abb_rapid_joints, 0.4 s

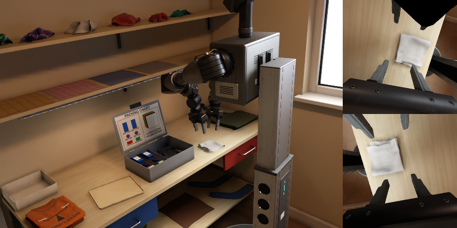R joints 54 43 -94 102 -55 -22 55, 397 -232 878, 0 23 -97, 99 -11 -3, 57. L joints 68 -13 -111 68 -57 -9 74, 413 -117 898, -5 -18 -98, -99 11 3, 57. Torso joints 933. Base. Camera -684 1385 1746, 62 -70 -36, -77 -64 -7
T_ROB_R: MoveAbsJ [54.4,43.2,-93.7,102.2,-54.9,-22.3,55.1], vmax, fine, tool0;
T_ROB_R: g_MoveTo 56.8;
T_ROB_L: MoveAbsJ [67.9,-12.9,-111.2,67.7,-57.1,-9.4,73.6], vmax, fine, tool0;
T_ROB_L: g_MoveTo 56.6;
Set_torso [933.2];
Set_base [0.0,0.0,0.0];

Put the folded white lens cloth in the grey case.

T_ROB_R: MoveAbsJ [51.3,38.6,-94.2,95.2,-51.4,-22.8,51.5], vmax, fine, tool0;
T_ROB_L: MoveAbsJ [61.6,-16.1,-115.1,55.3,-51.9,-7.5,66.2], vmax, fine, tool0;
